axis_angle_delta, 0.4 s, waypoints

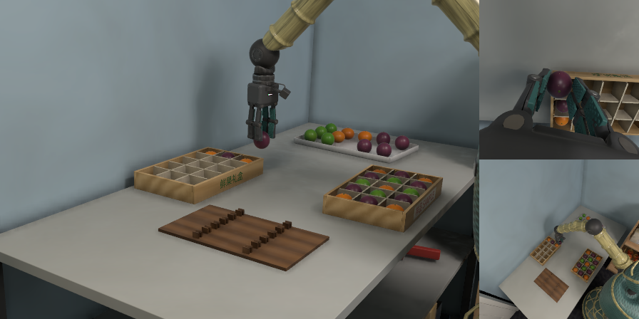R 783 -330 914, 0 -1 -100, 45 89 -1, 42. Base. Camera 255 1309 1321, 33 -90 -28, -94 -35 3

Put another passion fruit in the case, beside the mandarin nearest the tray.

position: 5.7 7.2 -1.3; rotation: 0.02 0.01 1.00 13.5; gripper: 3.9
base: 0.0 0.0 0.0
